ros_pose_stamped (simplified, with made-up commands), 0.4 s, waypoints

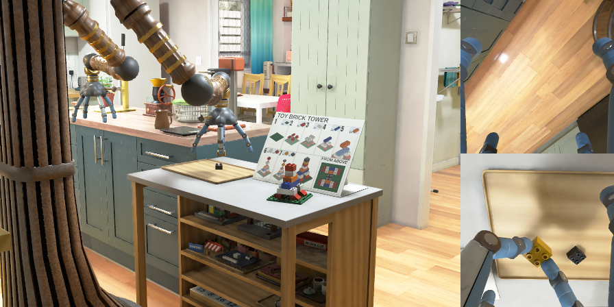R 635 -123 111, 1 0 -100, 68 74 0, 25, tips 0 -23 177, 119 0 176, 0 22 176, -118 0 176. L 454 675 187, 0 0 -100, 0 -100 0, 195, tips 0 110 179, 110 0 179, 0 -110 179, -110 0 179. Base. Camera -771 -1884 529, 62 76 -19, 77 -64 0
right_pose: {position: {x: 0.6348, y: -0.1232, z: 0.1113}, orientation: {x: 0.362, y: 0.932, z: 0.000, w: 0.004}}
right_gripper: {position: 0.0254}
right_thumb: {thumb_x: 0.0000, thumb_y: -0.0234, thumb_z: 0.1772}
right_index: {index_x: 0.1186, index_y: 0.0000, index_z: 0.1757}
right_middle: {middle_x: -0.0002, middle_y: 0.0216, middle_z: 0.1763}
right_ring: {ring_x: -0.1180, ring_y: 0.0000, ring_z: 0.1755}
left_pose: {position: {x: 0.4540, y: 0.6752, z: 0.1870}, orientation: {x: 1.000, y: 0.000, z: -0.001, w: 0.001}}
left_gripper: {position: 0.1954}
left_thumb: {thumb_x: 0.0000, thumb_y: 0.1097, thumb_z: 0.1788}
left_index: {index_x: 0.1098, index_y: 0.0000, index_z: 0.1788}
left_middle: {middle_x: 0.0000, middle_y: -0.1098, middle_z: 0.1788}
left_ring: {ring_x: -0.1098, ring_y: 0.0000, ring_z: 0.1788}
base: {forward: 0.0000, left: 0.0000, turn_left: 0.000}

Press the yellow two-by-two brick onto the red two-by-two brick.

right_pose: {position: {x: 0.6048, y: -0.1862, z: 0.1921}, orientation: {x: 0.361, y: 0.933, z: -0.002, w: 0.001}}
right_gripper: {position: 0.0109}
right_thumb: {thumb_x: 0.0000, thumb_y: -0.0068, thumb_z: 0.1682}
right_index: {index_x: 0.1156, index_y: 0.0000, index_z: 0.1775}
right_middle: {middle_x: -0.0002, middle_y: -0.0002, middle_z: 0.1626}
right_ring: {ring_x: -0.1156, ring_y: 0.0000, ring_z: 0.1768}
left_pose: {position: {x: 0.4536, y: 0.6745, z: 0.1875}, orientation: {x: 1.000, y: 0.000, z: 0.000, w: 0.001}}
base: {forward: -0.0002, left: 0.0003, turn_left: 0.000}
